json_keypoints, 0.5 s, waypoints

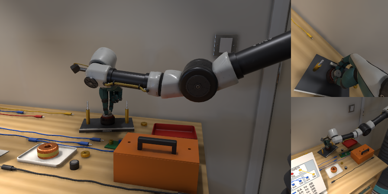R 571 -552 888, 0 0 -100, -9 -100 0, 21, tips 15 28 125, 24 64 126, 6 65 126, -10 40 66, -22 39 60. Base. Camera 454 262 1138, -4 -97 -23, -100 3 3
{"arm": {"points": [571.1, -551.4, 1007.5, 572.8, -531.4, 887.5, 569.2, -572.4, 887.6], "thumb": [15.1, 28.4, 124.8], "index": [24.0, 64.4, 125.8], "middle": [6.3, 64.9, 126.3], "ring": [-9.7, 40.2, 65.7], "little": [-21.6, 39.3, 59.9]}, "base": [0.0, 0.0, 0.000]}

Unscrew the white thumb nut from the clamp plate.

{"arm": {"points": [570.4, -552.3, 1007.2, 564.6, -542.1, 887.2, 575.6, -563.1, 887.3], "thumb": [16.5, 47.8, 118.8], "index": [22.0, 54.0, 122.9], "middle": [6.3, 54.4, 122.0], "ring": [-9.7, 40.2, 62.7], "little": [-20.6, 39.3, 56.9]}}
